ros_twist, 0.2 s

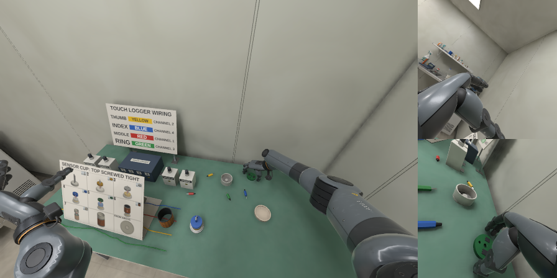R 648 -339 16, 2 0 -100, 77 64 2, 71, tips 17 3 124, 28 90 125, 6 90 125, -13 41 66. L 429 386 469, 99 12 -3, 10 -92 -38, 96, tips 17 13 122, 29 -106 123, 6 -107 125, -18 -107 121. Base. Camera 134 -12 777, 75 -10 -65, -13 -99 0

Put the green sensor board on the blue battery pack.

right_twist: {linear: {x: 0.000, y: 0.000, z: 0.000}, angular: {x: 0.00, y: 0.00, z: 0.00}}
right_gripper: {position: 0.071}
right_thumb: {thumb_x: 0.000, thumb_y: 0.000, thumb_z: 0.000}
right_index: {index_x: 0.000, index_y: 0.000, index_z: 0.000}
right_middle: {middle_x: 0.000, middle_y: 0.000, middle_z: 0.000}
right_ring: {ring_x: 0.000, ring_y: 0.000, ring_z: 0.000}
left_twist: {linear: {x: 0.000, y: 0.000, z: 0.000}, angular: {x: 0.00, y: 0.00, z: 0.00}}
left_gripper: {position: 0.096}
left_thumb: {thumb_x: 0.000, thumb_y: 0.000, thumb_z: 0.000}
left_index: {index_x: 0.000, index_y: 0.000, index_z: 0.000}
left_middle: {middle_x: 0.000, middle_y: 0.000, middle_z: 0.000}
left_ring: {ring_x: 0.000, ring_y: 0.000, ring_z: 0.000}
cmd_vel: {linear: {x: 0.000, y: 0.000}, angular: {z: 0.00}}
